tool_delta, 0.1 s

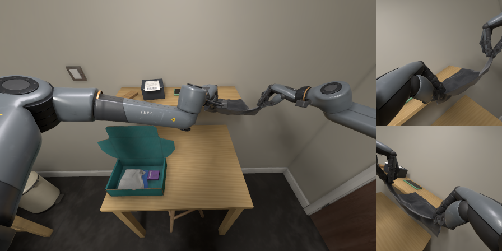R 313 336 512, -36 88 32, -27 -43 86, 0, tips 16 40 124, 24 49 124, 6 52 126, -13 48 121. L 110 336 507, 32 88 34, -22 42 -88, 0, tips 13 -41 124, 24 -49 125, 6 -51 125, -13 -47 121. Base. Head 0 42. Camera 1530, 0 67 74, 100 0 0

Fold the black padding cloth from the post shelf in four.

R506483496506502501500t506532485i499483492m500488494r500500500 L506516495495501498500t507469486i498518492m500509495r500499500 B500500500 E499500
